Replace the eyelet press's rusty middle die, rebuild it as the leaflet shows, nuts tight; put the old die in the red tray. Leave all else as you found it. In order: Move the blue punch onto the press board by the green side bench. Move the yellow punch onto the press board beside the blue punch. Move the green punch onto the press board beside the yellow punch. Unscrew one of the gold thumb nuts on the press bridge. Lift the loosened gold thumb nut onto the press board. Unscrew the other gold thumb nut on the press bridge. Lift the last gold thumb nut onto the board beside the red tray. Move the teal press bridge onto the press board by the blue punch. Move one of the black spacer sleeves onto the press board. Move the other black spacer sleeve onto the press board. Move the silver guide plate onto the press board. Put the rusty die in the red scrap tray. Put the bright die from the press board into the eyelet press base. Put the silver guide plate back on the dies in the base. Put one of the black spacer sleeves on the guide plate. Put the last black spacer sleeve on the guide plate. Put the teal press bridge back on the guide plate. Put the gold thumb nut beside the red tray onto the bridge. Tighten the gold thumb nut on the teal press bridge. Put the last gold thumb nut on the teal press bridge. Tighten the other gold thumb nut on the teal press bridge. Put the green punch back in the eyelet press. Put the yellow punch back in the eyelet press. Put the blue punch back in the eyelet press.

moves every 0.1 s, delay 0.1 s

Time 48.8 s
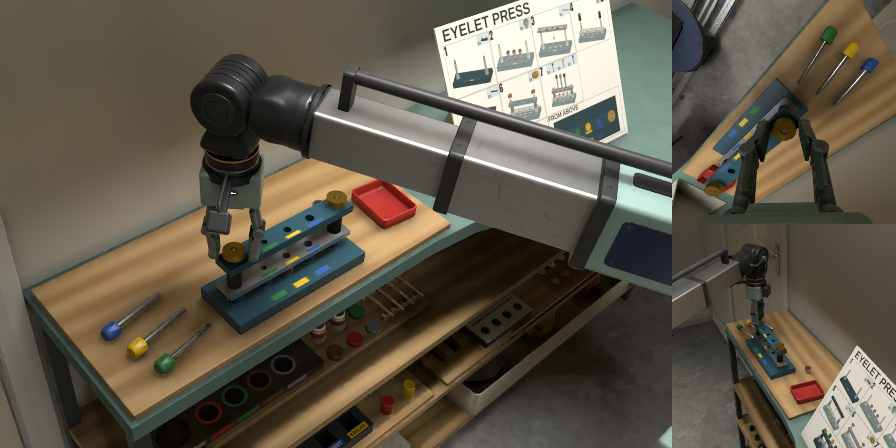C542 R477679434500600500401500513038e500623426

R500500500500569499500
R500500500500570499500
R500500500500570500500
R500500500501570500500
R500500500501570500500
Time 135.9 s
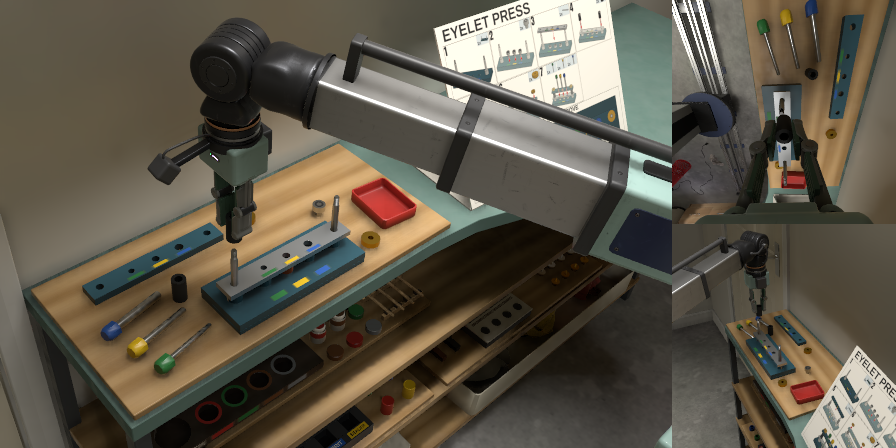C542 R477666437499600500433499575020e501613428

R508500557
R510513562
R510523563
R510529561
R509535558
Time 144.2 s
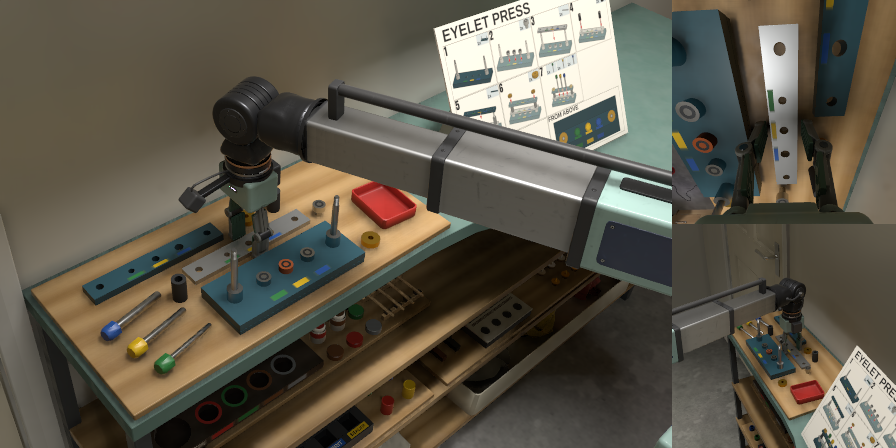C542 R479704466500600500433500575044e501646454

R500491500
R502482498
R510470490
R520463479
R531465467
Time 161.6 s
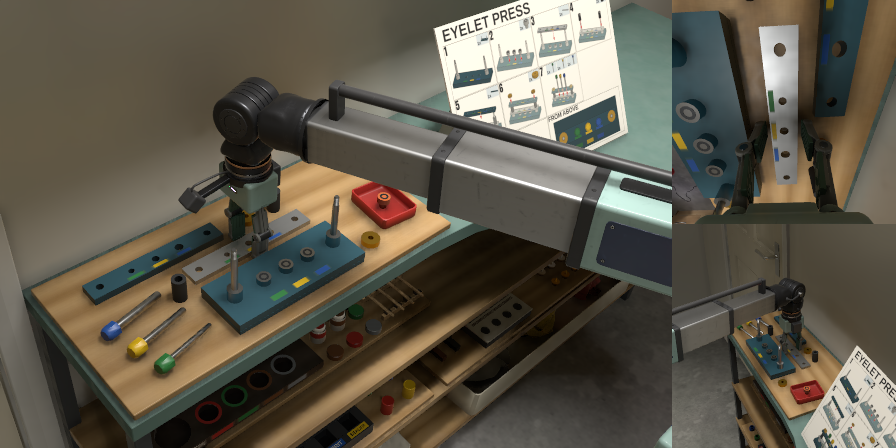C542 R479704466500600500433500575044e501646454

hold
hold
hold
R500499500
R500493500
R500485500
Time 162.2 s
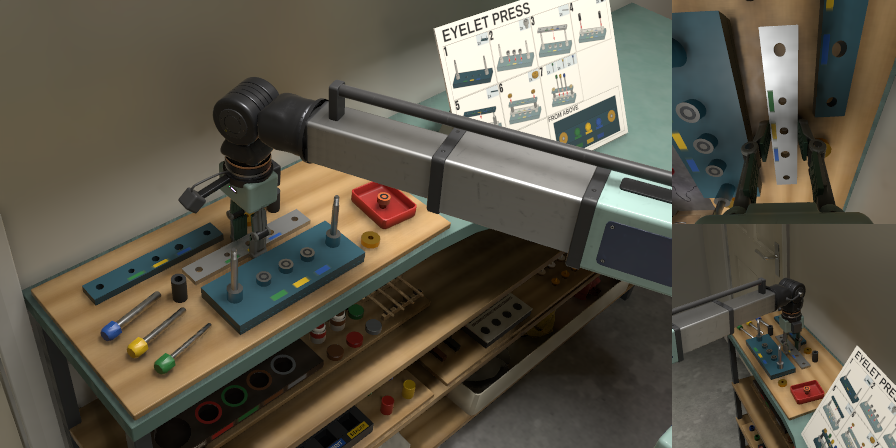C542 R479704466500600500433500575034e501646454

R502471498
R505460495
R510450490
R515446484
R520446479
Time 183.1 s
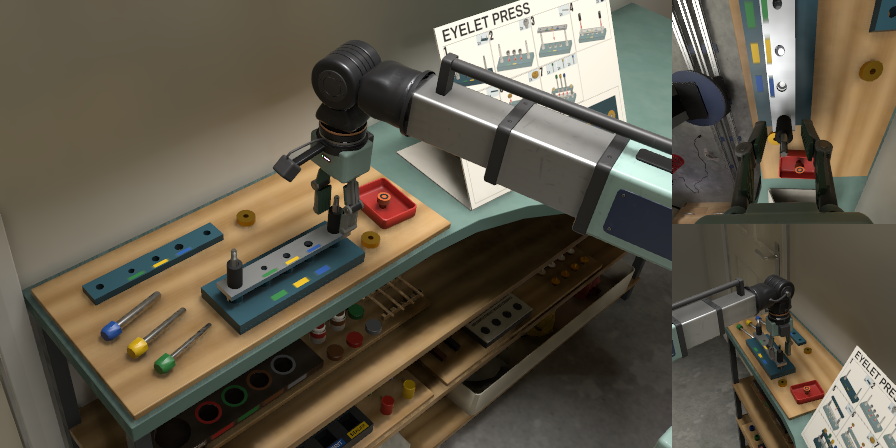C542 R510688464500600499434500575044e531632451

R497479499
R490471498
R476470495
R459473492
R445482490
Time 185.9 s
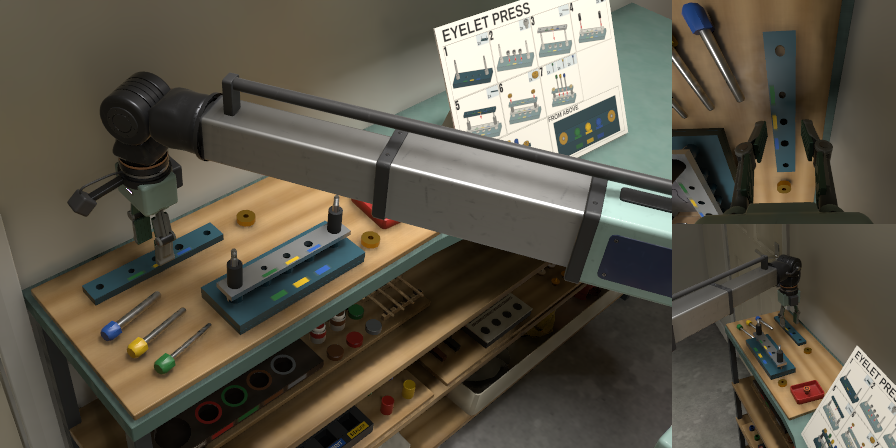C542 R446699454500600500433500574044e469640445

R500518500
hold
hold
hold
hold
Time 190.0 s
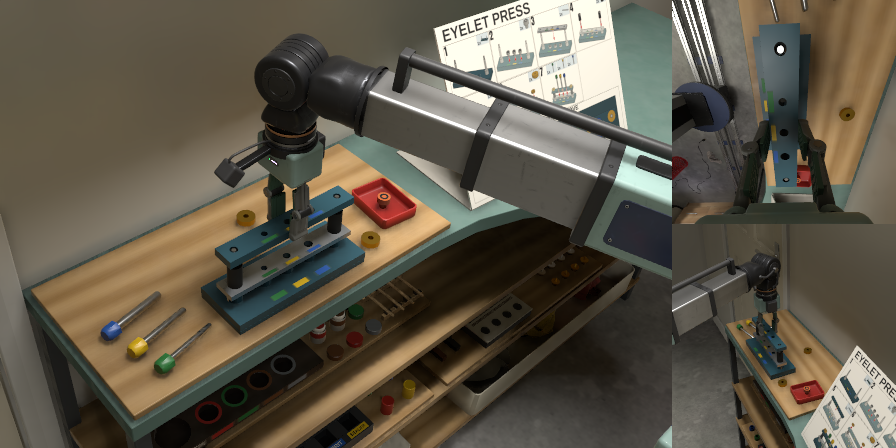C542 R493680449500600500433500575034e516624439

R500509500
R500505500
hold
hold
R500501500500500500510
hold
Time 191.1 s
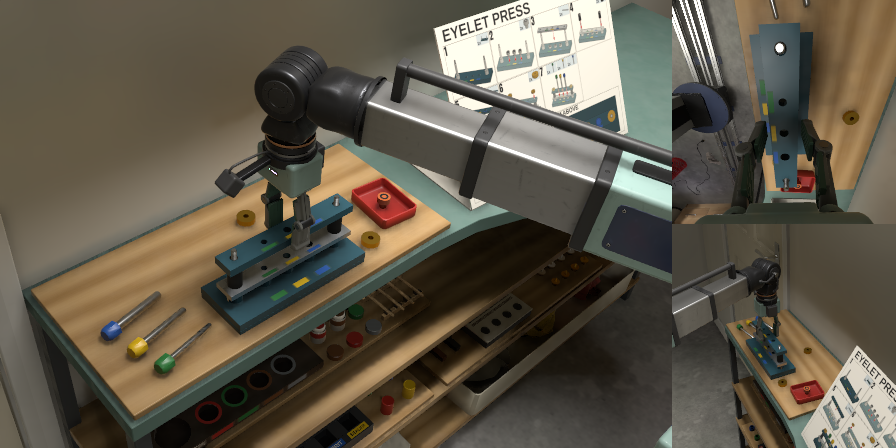C542 R493683449500600500433500575044e516627439

R517465512500493500500
R531462522500489500500
R543466531500486500500
R550480536500485500500
R554497539500484500500
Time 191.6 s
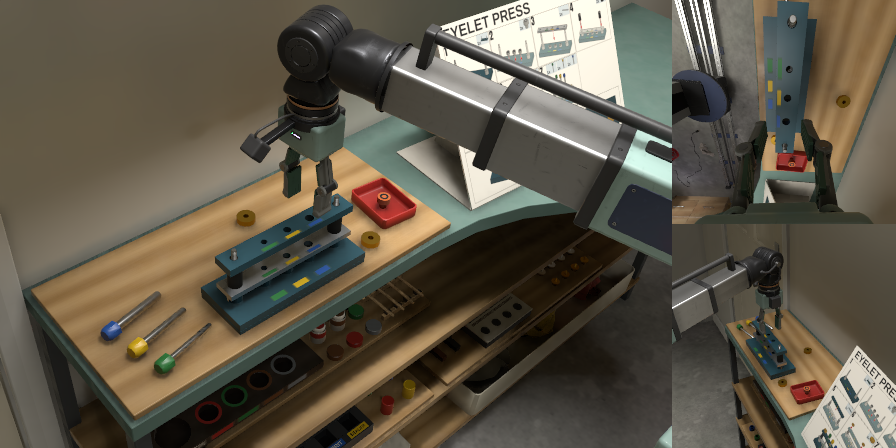C542 R501670455500600500426500567044e523616443

R551517537500484500500
R544536532501484500500
R534550524501485500500
R524558517501486499500
R514556510500487499500
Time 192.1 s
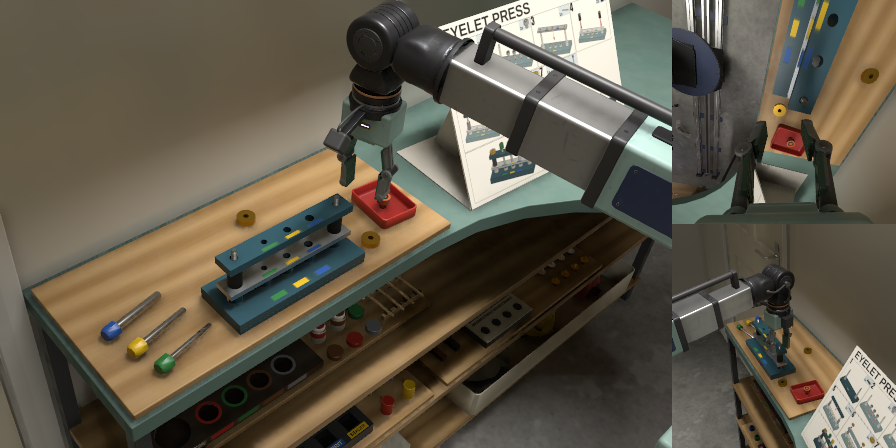C542 R521678468499600500413499549044e542623453

R507546505500490500500
R503531502500493500500
R501516500
hold
R500502500
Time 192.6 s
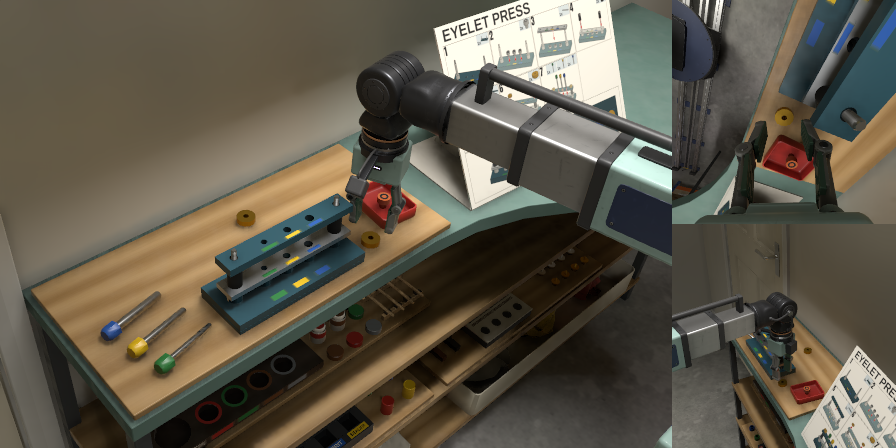C542 R525695471500600499407500537044e545637455

hold
hold
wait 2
R500508500501500500496
R500517501
R500523501
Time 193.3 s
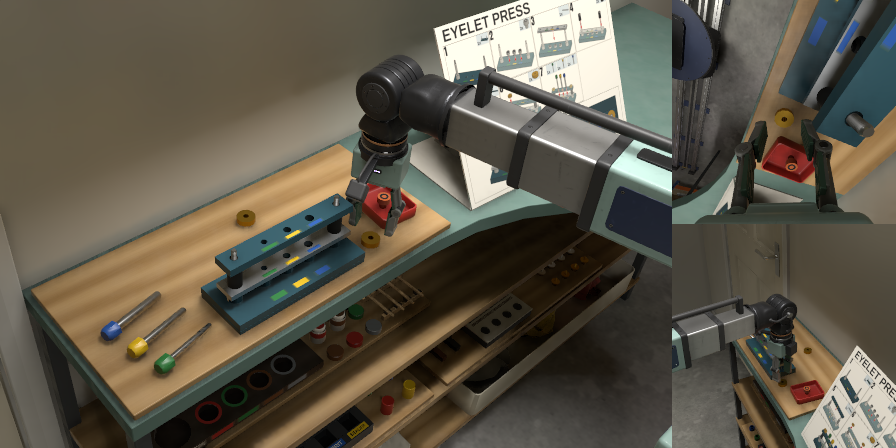C542 R525696471500600500407500537044e545638455

R500524500
R500517500
hold
hold
hold
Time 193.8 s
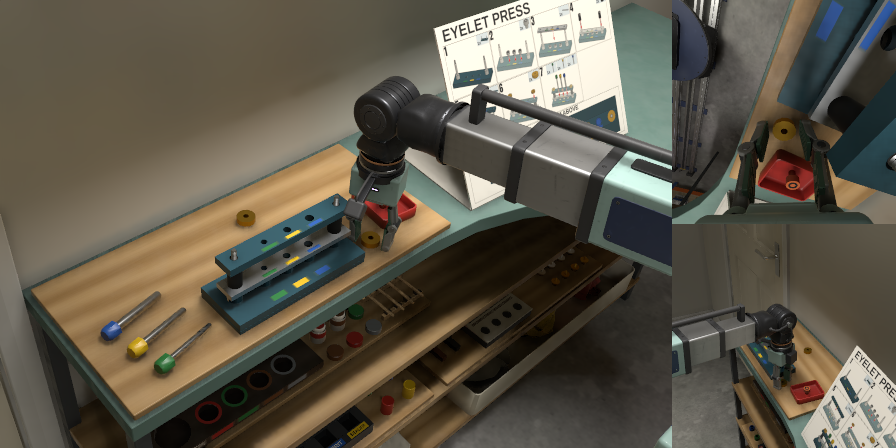C542 R525704471500600500407500537040e545645455

hold
hold
hold
R500500500500500500478
hold
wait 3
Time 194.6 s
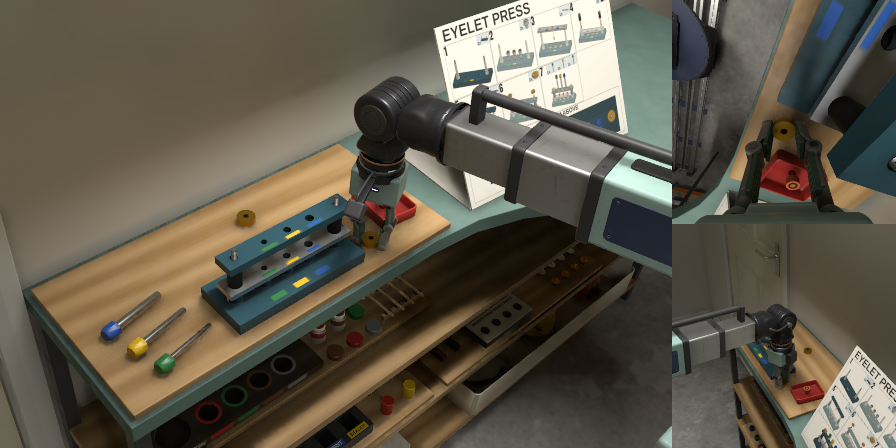C542 R525704471500600501407500537027e545645455

hold
R500496500
R500490500
R499478500
R499466500
R497454499
R495446498
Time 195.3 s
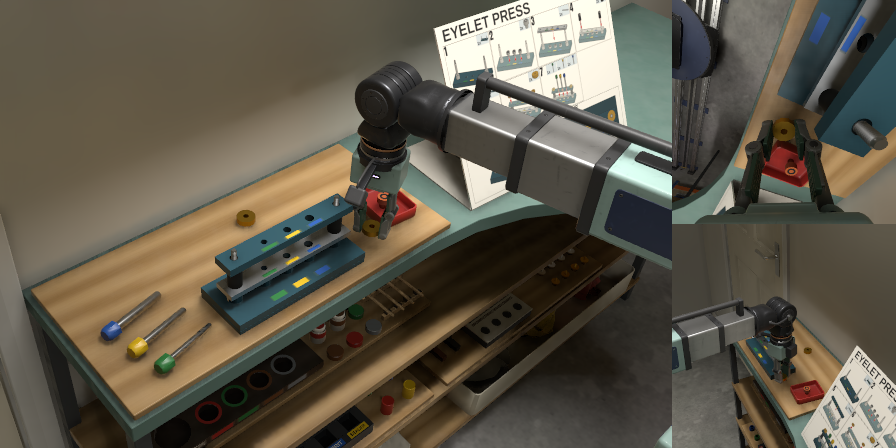C542 R525696471500600501407500537027e545640455

R490442495
R484442492
R475451489
R467466485
R467484485
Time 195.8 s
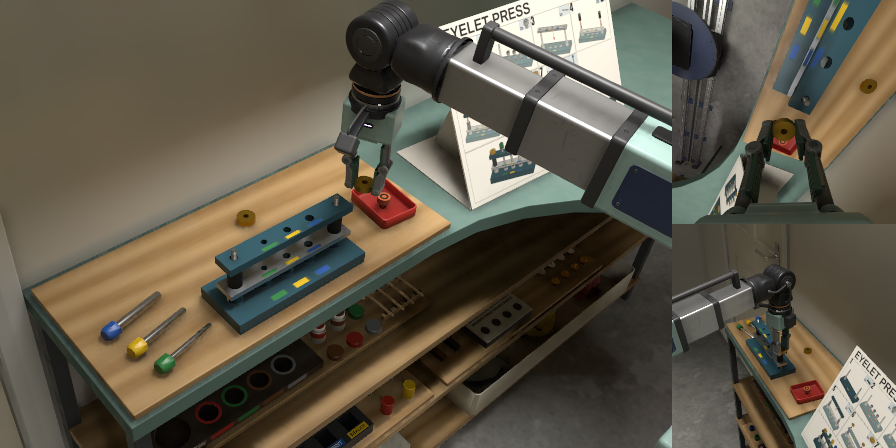C542 R519674468500600501407500537027e540621454

R474499488
R485507493
R493507496
hold
hold
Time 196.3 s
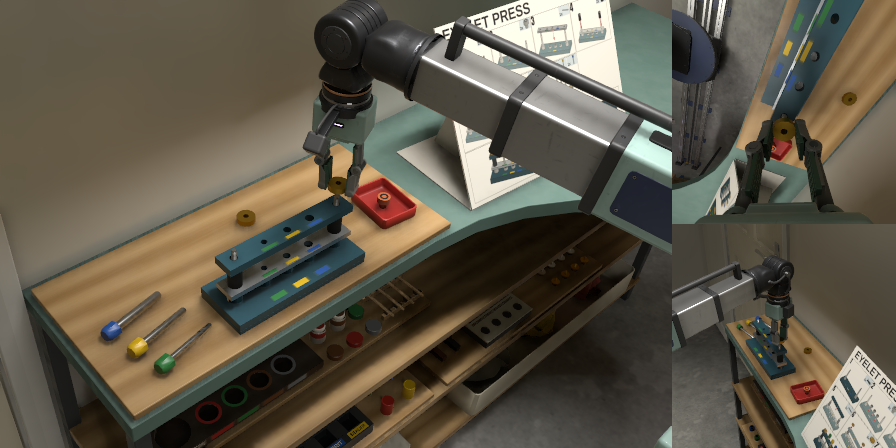C542 R510673465500600500407500537027e531619451

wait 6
R500502500
R500505500
R500508500
R500509500
R500510500
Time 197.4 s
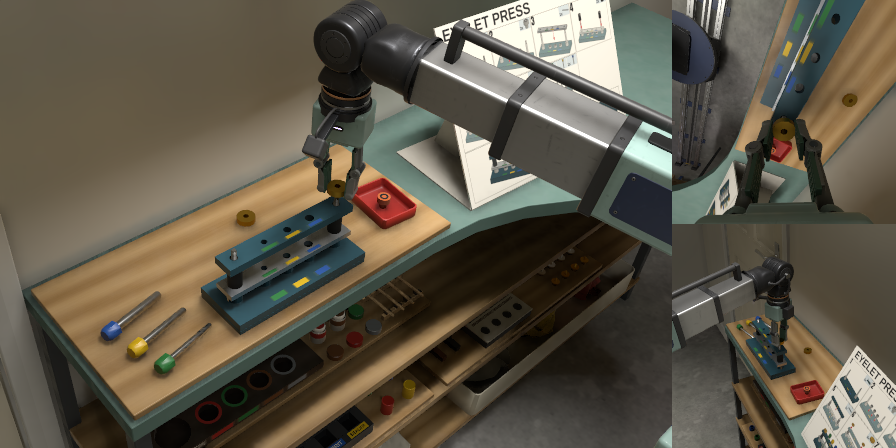C542 R510675464500600500407500537027e531620451

R500510500500503500500
R500507500500521500500
R500504500500542500500
R500501500500559500500
R500501500500566500500
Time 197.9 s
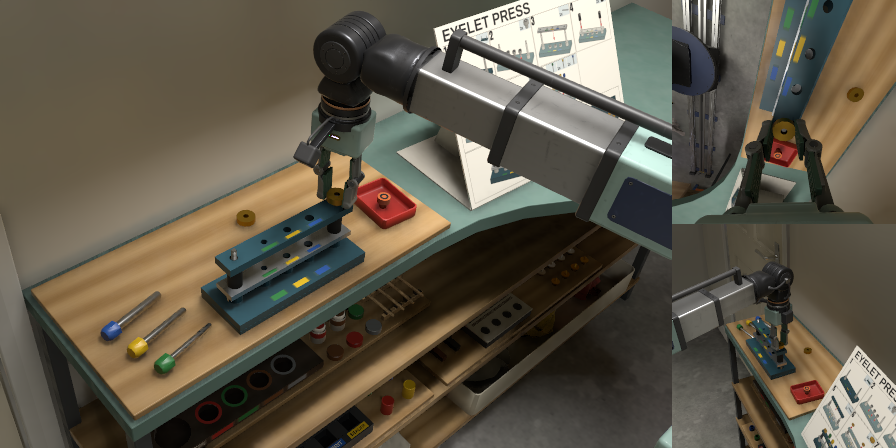C542 R510678464500600501416500554027e531623451

R500501500500568501500
R500501500500569501500
R500501501500569501500
R500501501500569501500
R500501501500569501500
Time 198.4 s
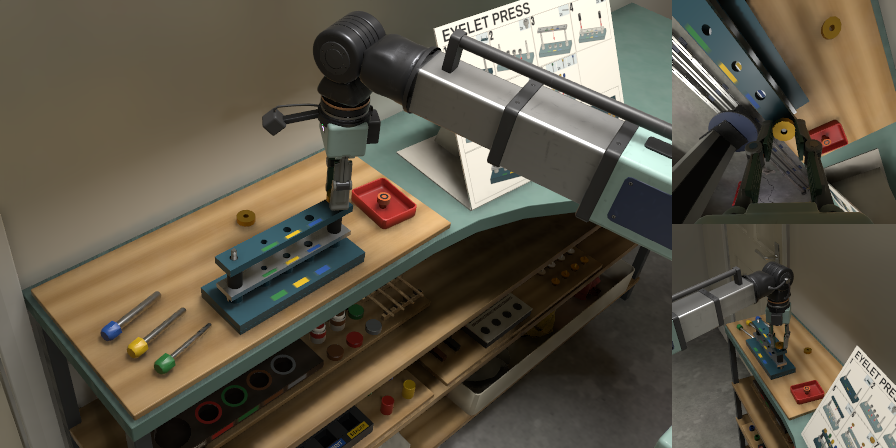C542 R510678464500600501494499600027e531623451

R500501500500570500500
R500501500500570500500
R500501500500569501500
R500501501500569501500
R500501501500569501500
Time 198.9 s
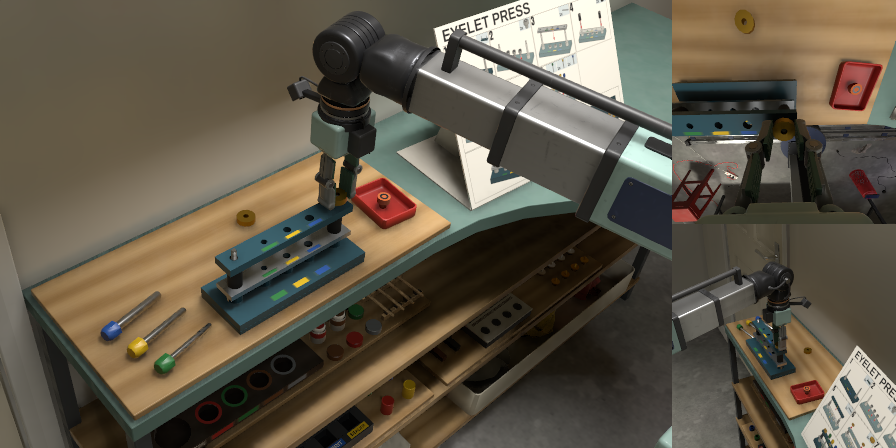C542 R510678464500600500580500561027e531623451

R500501501500570501500
R500501501500570501500
R500501500500569501500
R500501500500569501500
R500501500500569501500
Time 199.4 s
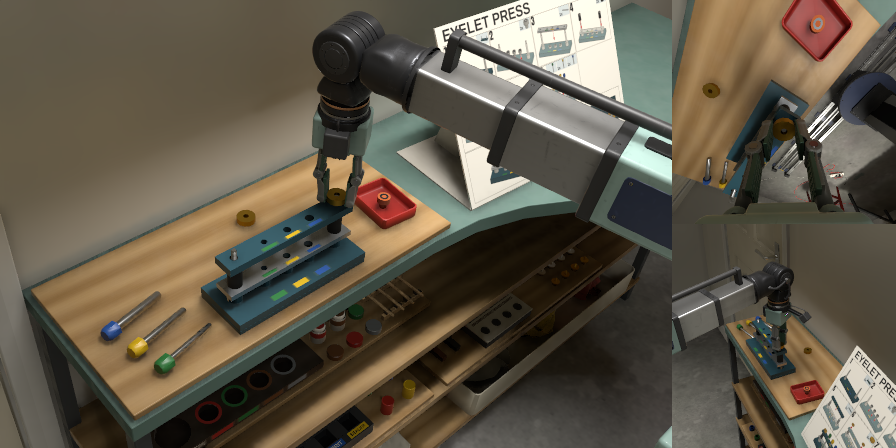C542 R510678464500600500595500468027e531623451

R500501501500569501500
R500501501500569501500
R500501501500570501500
R500501500500570500500
R500501500500566500500
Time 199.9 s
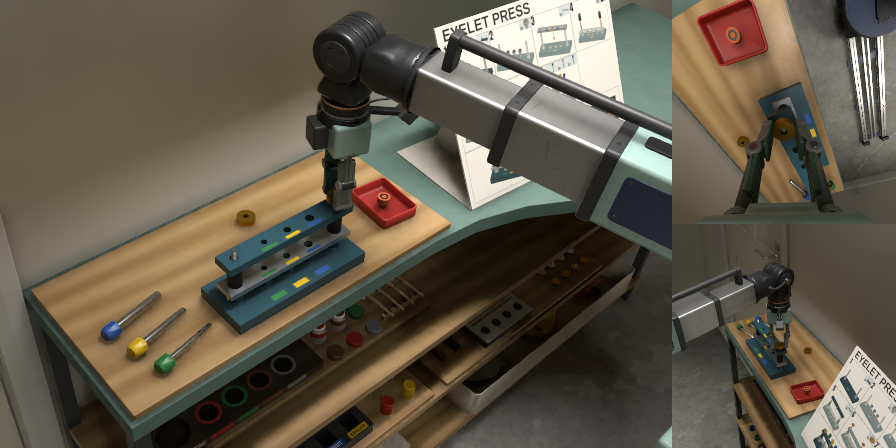C542 R510678464500600500527500404027e531623451

R500501500501548500500
hold
hold
hold
hold
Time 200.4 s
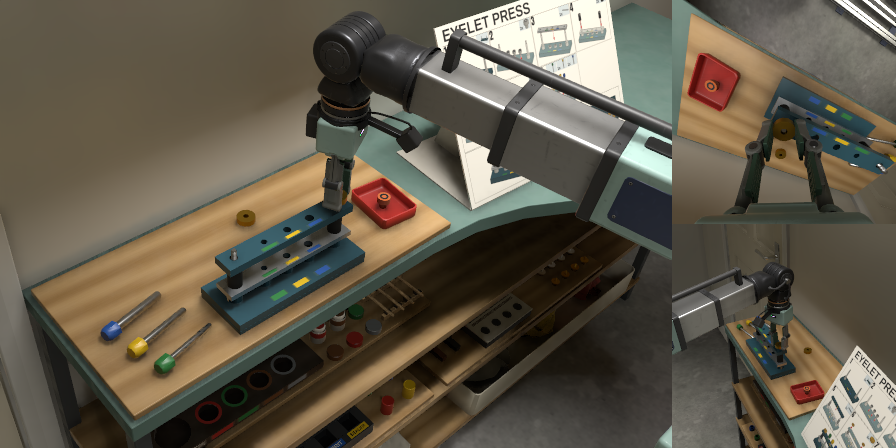C542 R510678464500600500466500406027e531623451

hold
R500501500500500500511
hold
hold
hold
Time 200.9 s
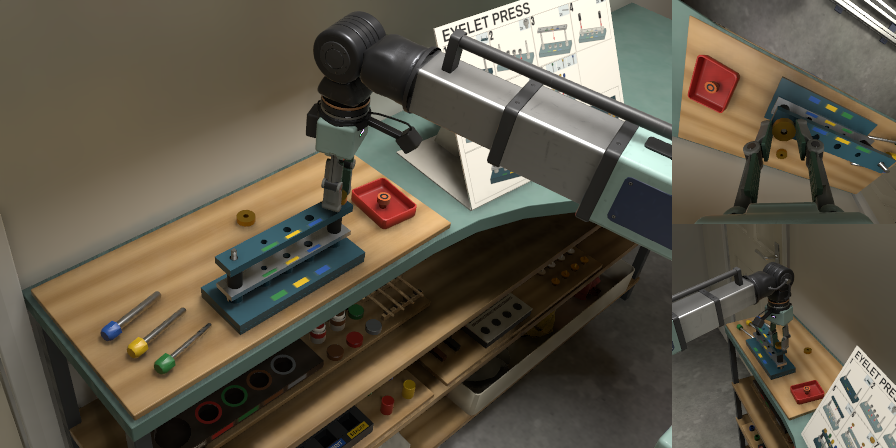C542 R510678464500600500465500406038e531623451

hold
hold
R500500500500488500500
R500500500500467500500
R500500500500448500500
R500500501500437500500
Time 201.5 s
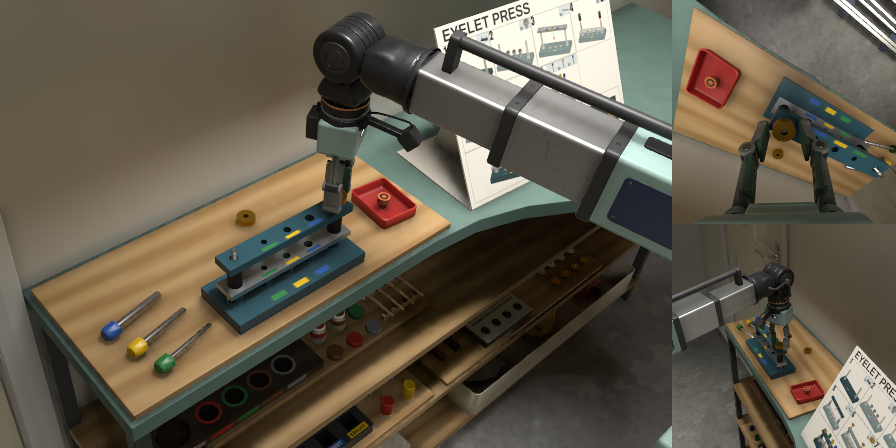C542 R510678464500600500477500403038e531624451

R500500500500433500500
R500500500500431500500
R500500500500430500500
R500500500500430500500
R500500500500430500500
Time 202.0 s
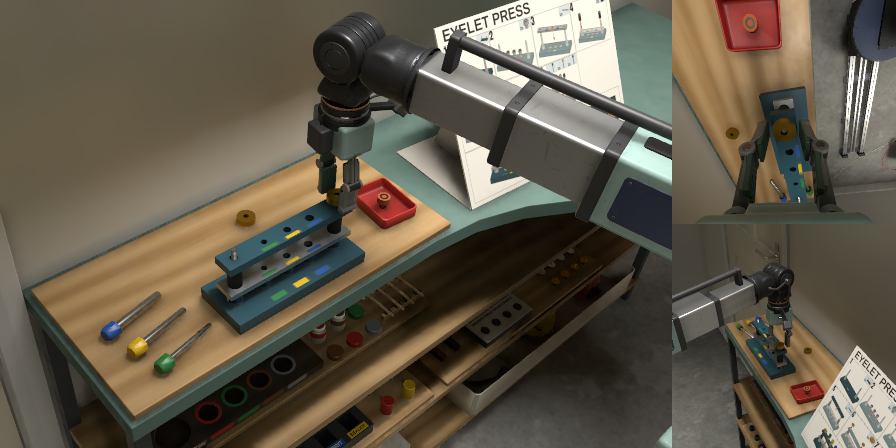C542 R510678464500600500564500423038e531624451

R500500500500431500500
R500500500500431500500
R500499500500431500500
R500499500500430500500
R500500500500430500500
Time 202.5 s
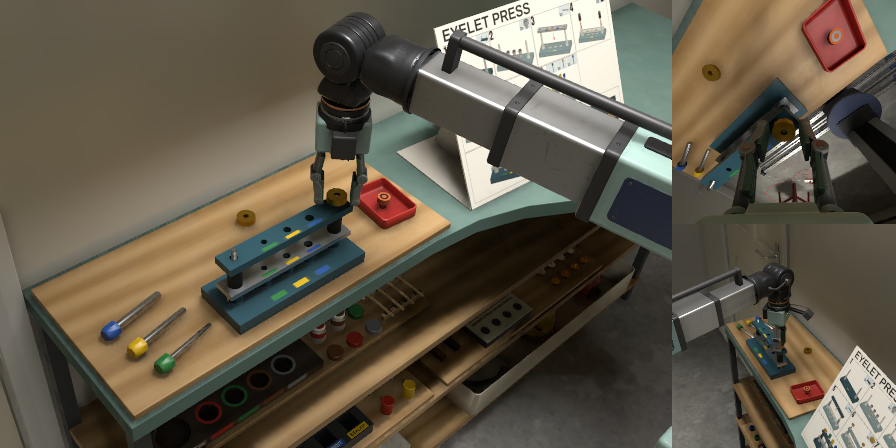C542 R510678464500600500599500511038e531623451

R500500500501430500500
R500500500501430500500
R500500500500431500500
R500500500500431500500
R500500500500431500500
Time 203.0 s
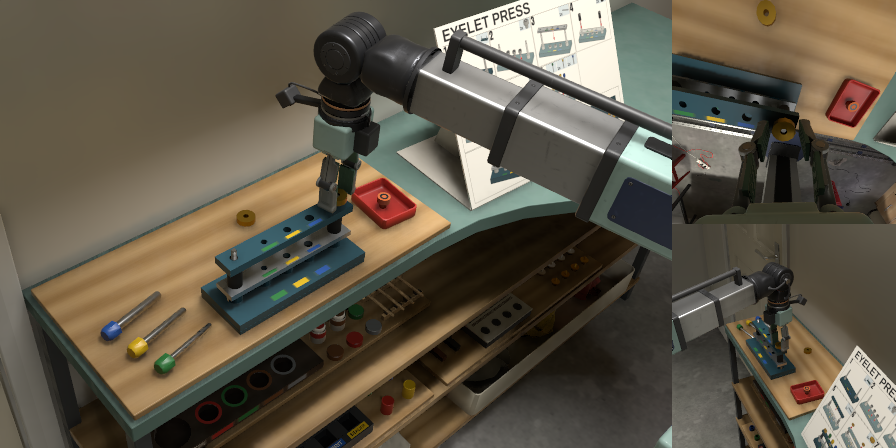C542 R510678464500600500546500589038e531623451

R500500500500430500500
R500500500500430500500
R500500500501430500500
R500500500501431500500
R500500500501431500500
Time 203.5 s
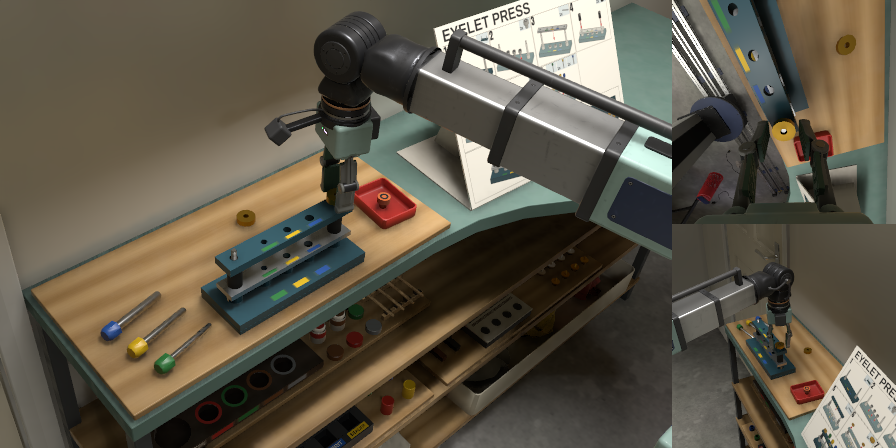C542 R510678464500600500452500588038e531623451

R500500500500430499500
R500499500500430499500
R500499500500430500500
R500500500500431500500
R500500500500442500500
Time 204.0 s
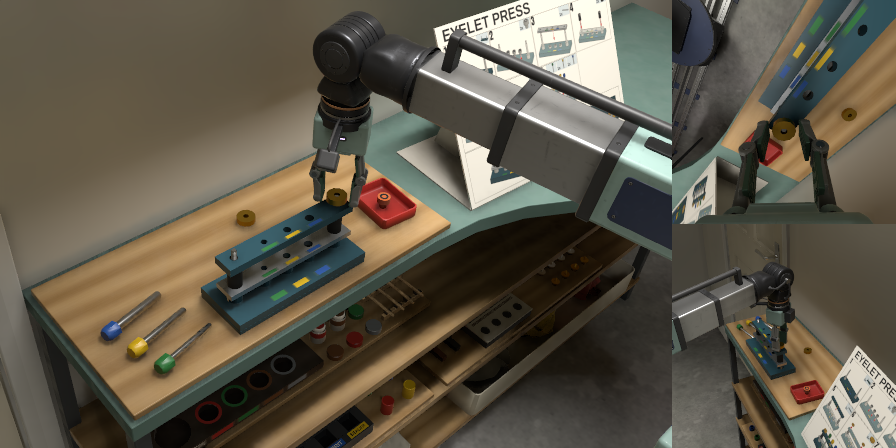C542 R510678464500600500400500508038e531623451

R500500500500463500500
hold
hold
hold
hold
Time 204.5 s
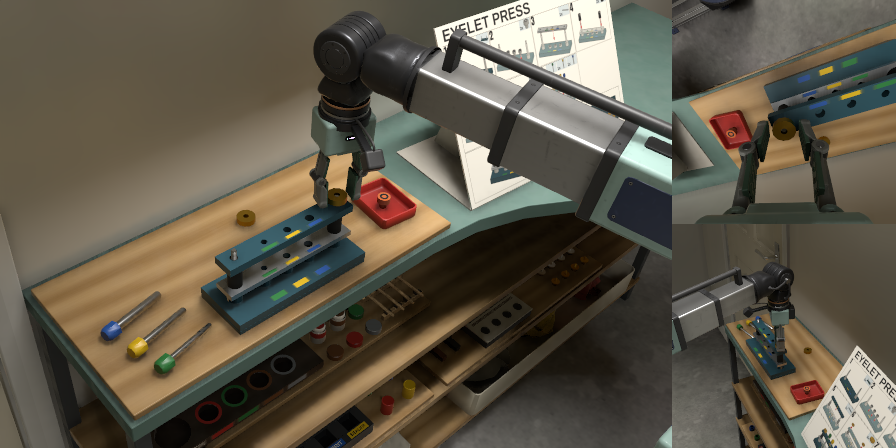C542 R510678464500600500409500458038e531623451

R500500500500500500480
hold
hold
hold
hold
hold
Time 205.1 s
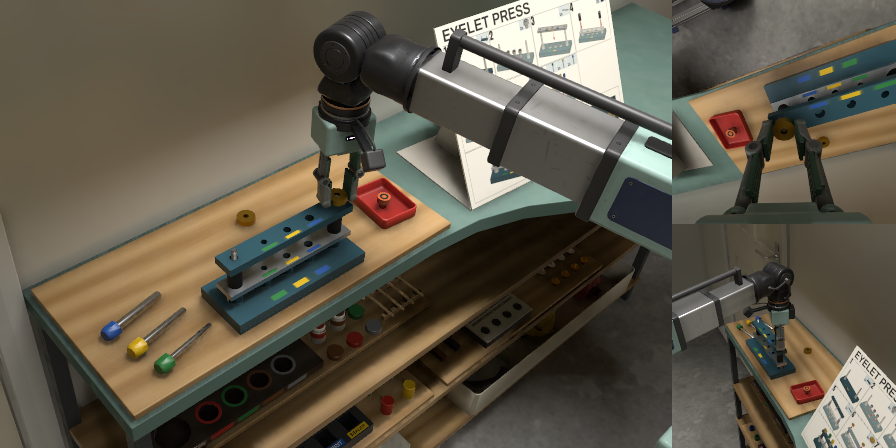C542 R510678464500600500409500458027e531623451

R500500500500504500500
R500500500500522500500
R500500500500543500500
R500500500500559500500
R500500500500566500500
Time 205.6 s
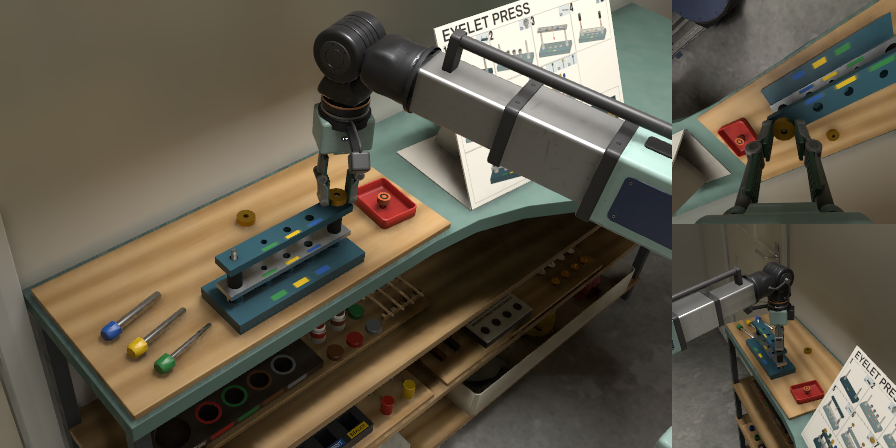C542 R510678464500600500401500485027e531623451

R500500500500568500500
R500500500500569500500
R500500500500569500500
R500500500500570500500
R500500500500570500500
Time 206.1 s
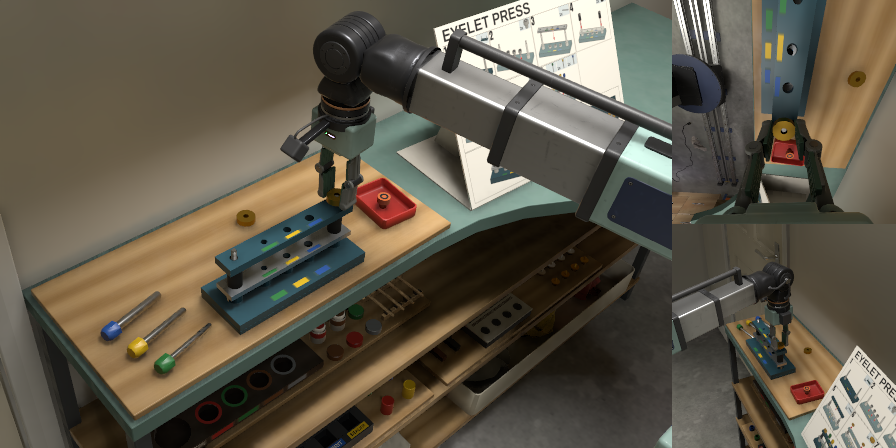C542 R510678464500600500438500579027e531623451

R500500500500570500500
R500500500500570500500
R500500500500570501500
R500501500500569501500
R500501501500569500500
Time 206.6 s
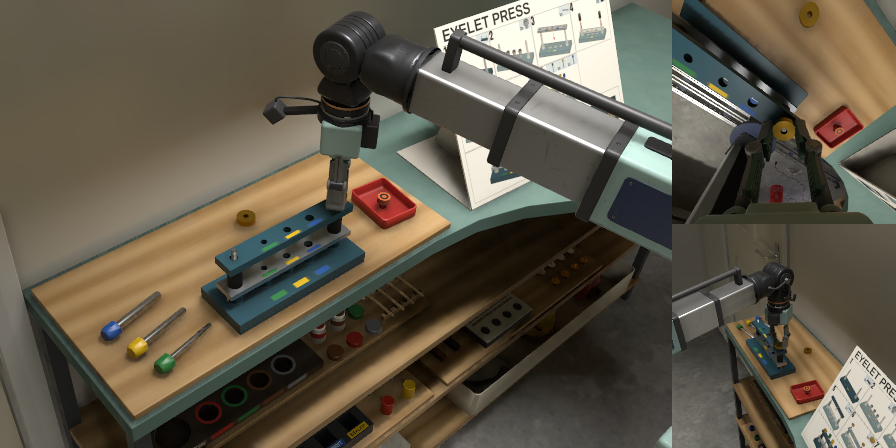C542 R510678464500600500522500598027e531623451

R500501501500570500500
R500501501500570500500
R500501501500570500500
R500501501500570500500
R500501501500570500500
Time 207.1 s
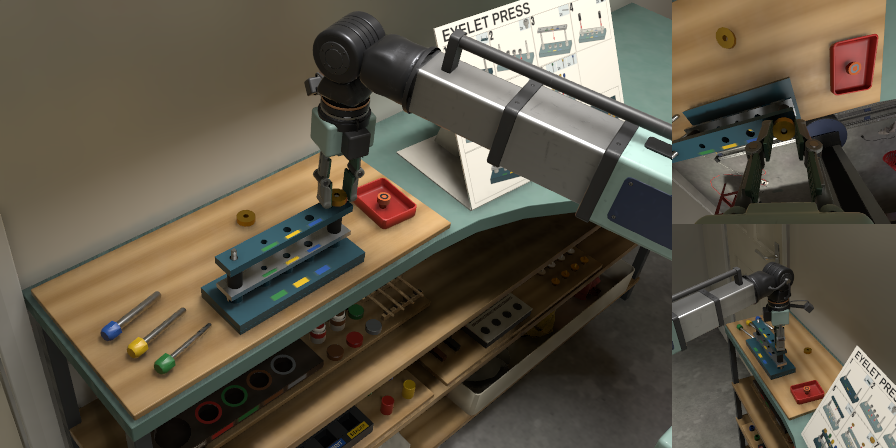C542 R510678464500600500593500536027e531623451

R500501501500570500500
R500501501500569500500
R500501501500569500500
R500501501500570500500
R500501501500570500500
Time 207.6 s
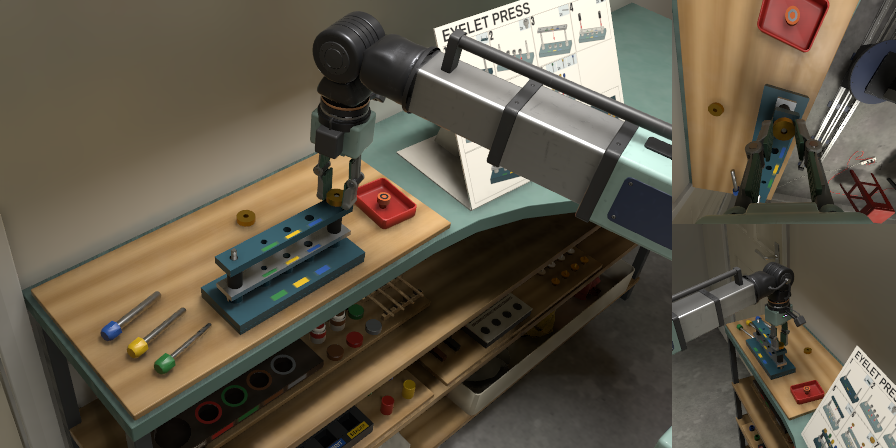C542 R510678464500600500582500443027e531623451

R500501501501570500500
R500501501501570500500
R500501501501570500500
R500501501500566500500
R500501500500548500500
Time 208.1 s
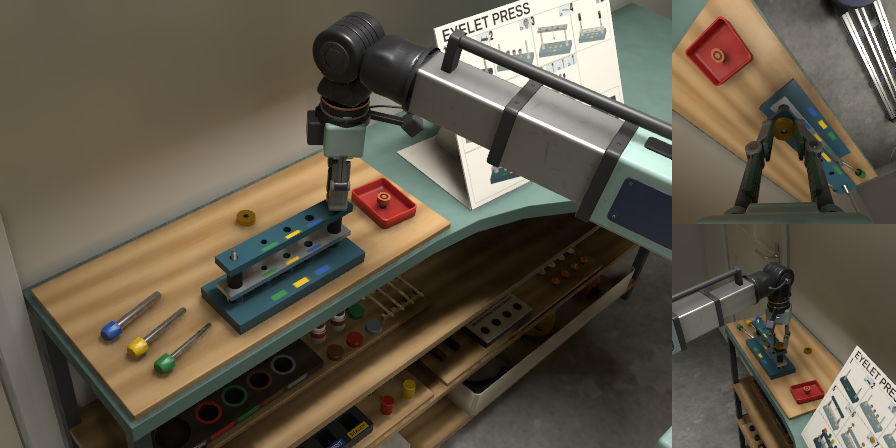C542 R510678464500600500497500400027e531623451

hold
hold
hold
hold
hold
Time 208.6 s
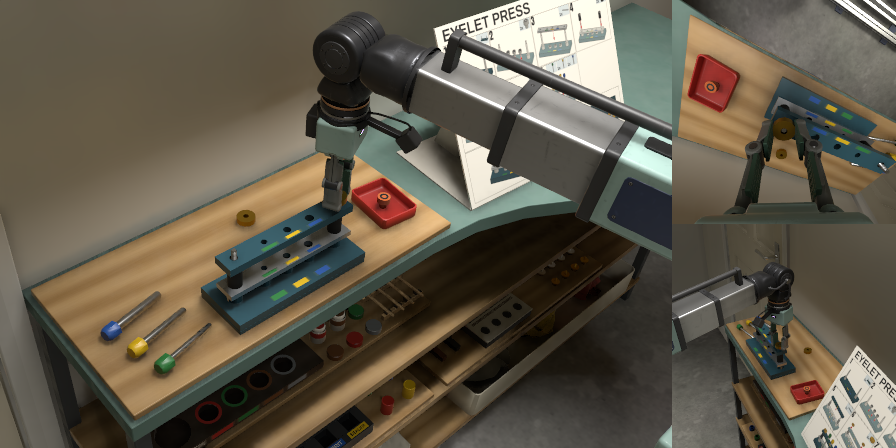C542 R510678464500600500466500406027e531623451

R500501500501500500511
hold
hold
hold
R500499500500488500500
R500499500500467500500
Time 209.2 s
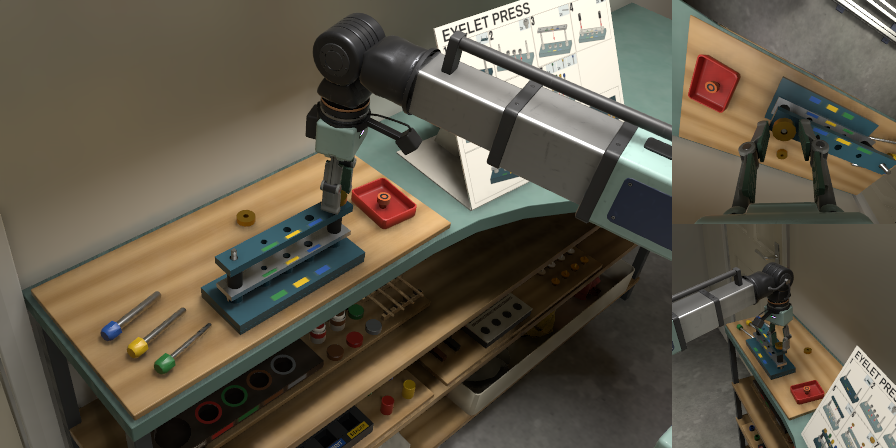C542 R510679464500600501465501406038e531624451

R500500500500448500500
R500500500500437500500
R500500500500433500500
R500500500500431500500
R500500500500431499500
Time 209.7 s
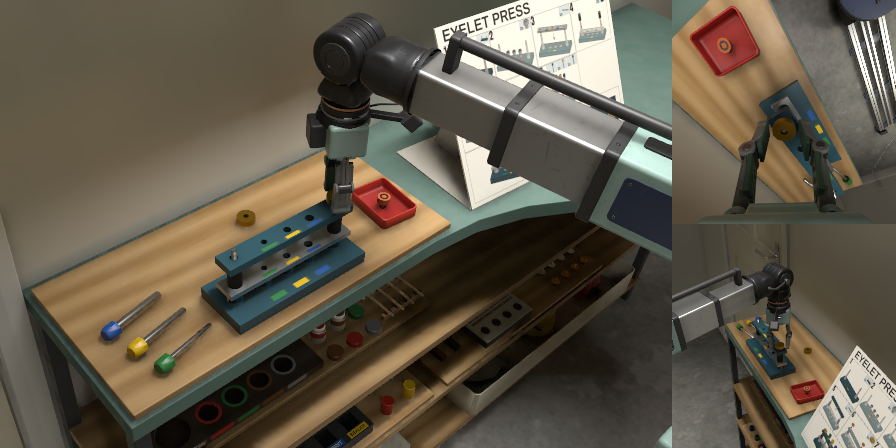C542 R510678464500600501530501405038e531624451

R500500500500430499500
R500500500500430499500
R500500500500430500500
R500500500500431500500
R500500500500431500500
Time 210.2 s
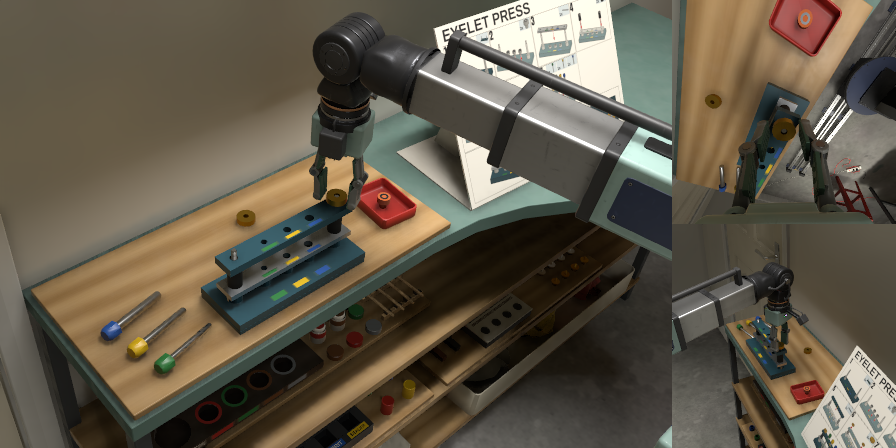C542 R510678464500600500596500472038e531624451

R500500500500431500500
R500500500500430500500
R500500500500430500500
R500500500500430500500
R500500500500431499500
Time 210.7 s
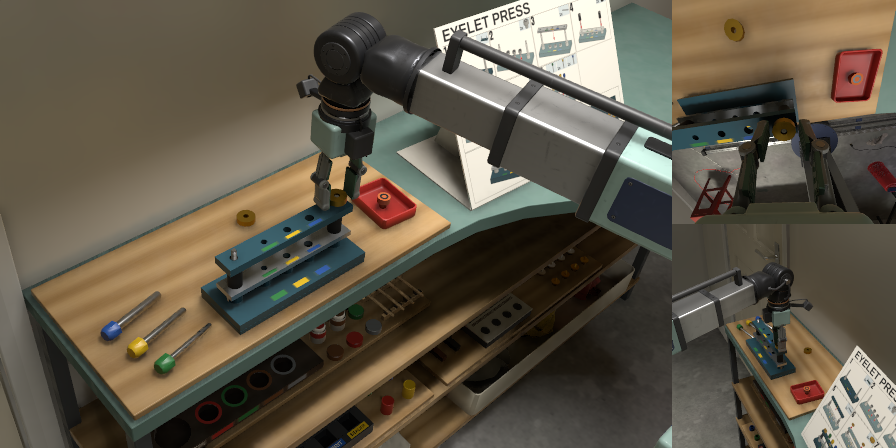C542 R510678464500600500577500564038e531624451

R500500500501431499500
R500500500501430500500
R500500500500430500500
R500500500500430500500
R500500500500431500500
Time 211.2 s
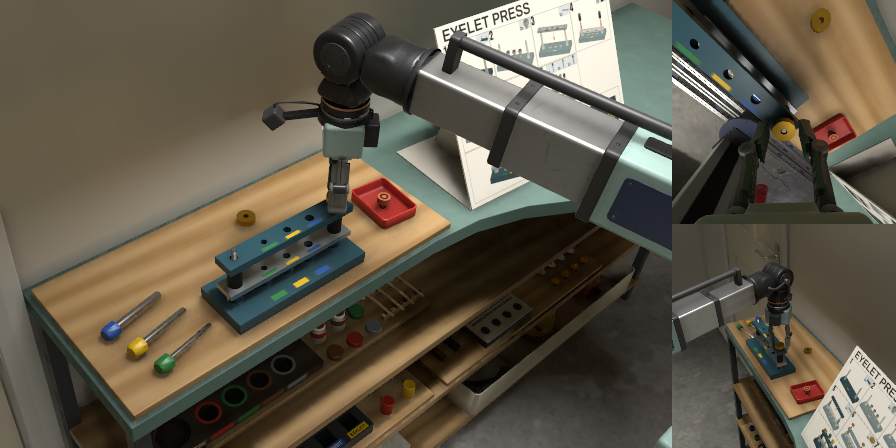C542 R510678464500600500489500599038e531624451

R500500500500431500500
R500500500500431500500
R500500500500430500500
R500500500500430500500
R500500500501430500500
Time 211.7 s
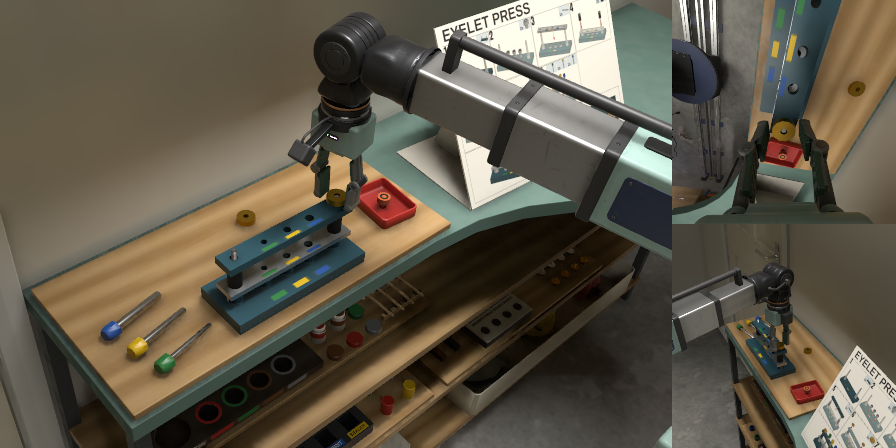C542 R510678464500600500407500537038e531624451

R500500500501430500500
R500500500501442500500
R500500500500463500500
hold
hold
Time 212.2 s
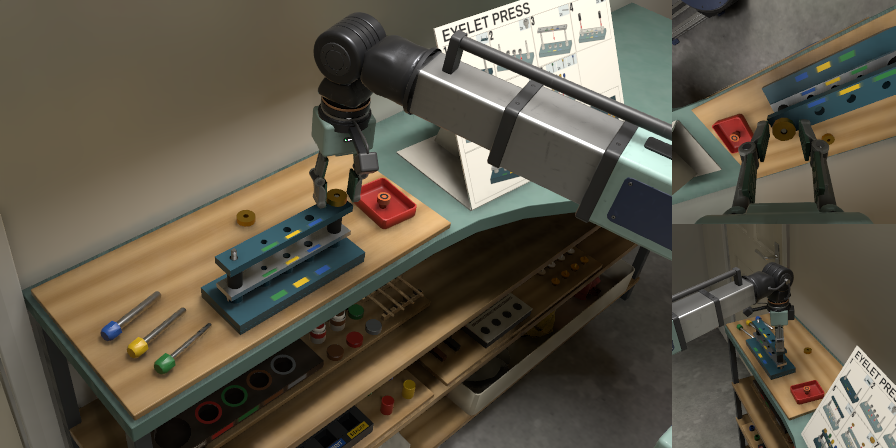C542 R510678464500600501407500463038e531624451

hold
hold
R500500500500500500480
hold
hold
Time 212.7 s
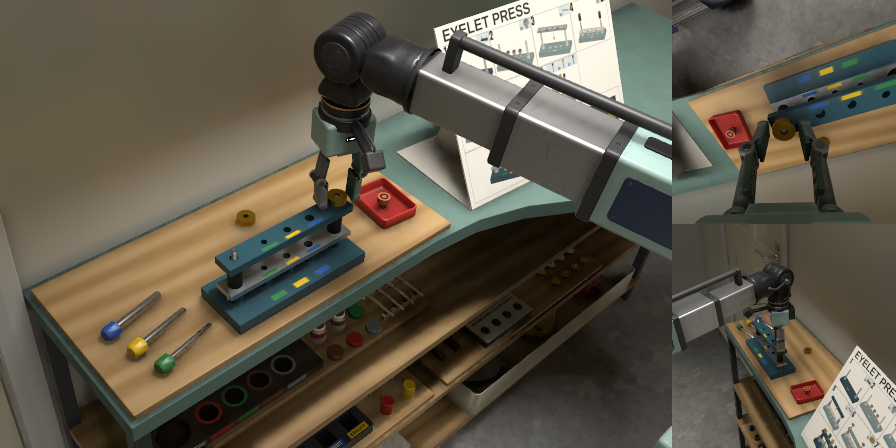C542 R510678464500600500409500458038e531624451

hold
R500500500500504500500
R500500500500522500500
R500500500500543500500
R500500500500559500500
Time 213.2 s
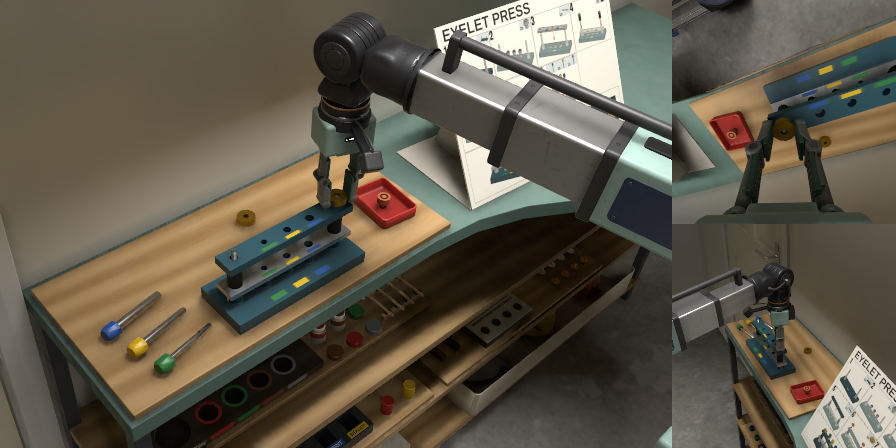C542 R510678464500600500407500464027e531624451

R500500500500566500500
R500500500500568500500
R500500500500569500500
R500500500500569500500
R500500500500570500500
